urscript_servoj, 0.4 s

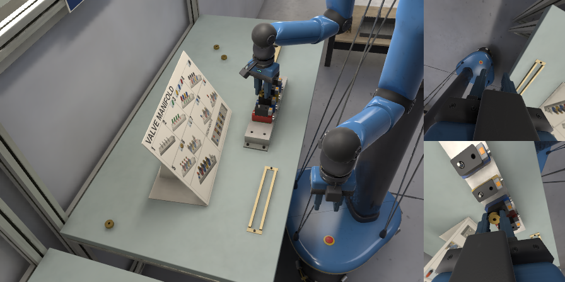R joints -25 -11 119 0 -108 158, 337 -97 114, 0 0 -100, -72 69 0, 25. L joints 41 -11 125 0 -113 34, 284 393 140, 0 0 -100, 97 -26 0, 36. Torso joints 831. Base. Camera 564 875 953, -2 -68 -73, -99 12 -9
servoj([-0.4318, -0.1849, 2.0773, 0.0019, -1.8915, 2.7663]) # right
rq_move(187) # right
servoj([0.7154, -0.1985, 2.1750, -0.0006, -1.9794, 0.5971]) # left
rq_move(158) # left
set_torso([0.831])
set_base([0.000, 0.000, 0.0000])

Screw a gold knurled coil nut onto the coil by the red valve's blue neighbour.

servoj([-0.4320, -0.1854, 2.0742, 0.0017, -1.8878, 2.8799]) # right
rq_move(147) # right
servoj([0.7145, -0.1978, 2.1746, -0.0008, -1.9798, 0.5979]) # left
